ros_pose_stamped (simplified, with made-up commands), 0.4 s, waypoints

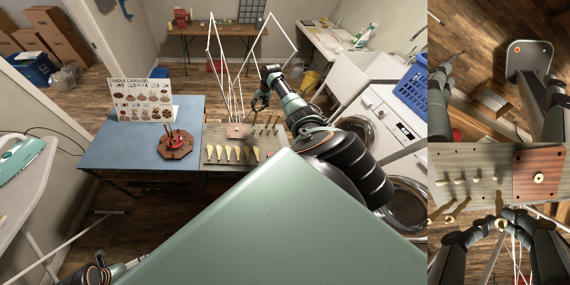R 467 -659 1004, 3 -4 -100, 67 74 -1, 7, tips 0 -12 146, 12 11 146, -12 13 148. L 225 255 924, 0 4 -100, -3 -100 -4, 126, tips 0 75 145, 12 -74 147, -12 -74 147. Base. Camera 109 -46 1597, 45 -35 -82, -61 -79 0
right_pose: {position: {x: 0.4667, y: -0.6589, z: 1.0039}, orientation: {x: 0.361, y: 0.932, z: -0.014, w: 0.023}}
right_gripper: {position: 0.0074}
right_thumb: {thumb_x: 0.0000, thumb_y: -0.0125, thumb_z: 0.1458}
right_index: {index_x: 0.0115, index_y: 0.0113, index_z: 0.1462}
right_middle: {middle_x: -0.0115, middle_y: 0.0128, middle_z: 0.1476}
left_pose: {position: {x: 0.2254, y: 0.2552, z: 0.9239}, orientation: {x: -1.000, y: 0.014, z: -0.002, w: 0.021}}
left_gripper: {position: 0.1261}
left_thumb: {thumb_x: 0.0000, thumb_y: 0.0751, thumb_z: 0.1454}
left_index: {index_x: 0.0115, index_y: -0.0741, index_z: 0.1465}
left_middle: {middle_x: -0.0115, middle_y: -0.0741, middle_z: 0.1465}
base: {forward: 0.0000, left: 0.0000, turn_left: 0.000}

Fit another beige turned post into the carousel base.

right_pose: {position: {x: 0.5142, y: -0.5033, z: 1.0142}, orientation: {x: 0.128, y: 0.991, z: 0.016, w: -0.021}}
right_gripper: {position: 0.0000}
right_thumb: {thumb_x: 0.0000, thumb_y: -0.0039, thumb_z: 0.1427}
right_index: {index_x: 0.0115, index_y: 0.0082, index_z: 0.1455}
right_middle: {middle_x: -0.0115, middle_y: 0.0035, middle_z: 0.1444}
left_pose: {position: {x: 0.2254, y: 0.2553, z: 0.9240}, orientation: {x: -1.000, y: 0.014, z: -0.002, w: 0.021}}
base: {forward: 0.0001, left: 0.0001, turn_left: 0.000}
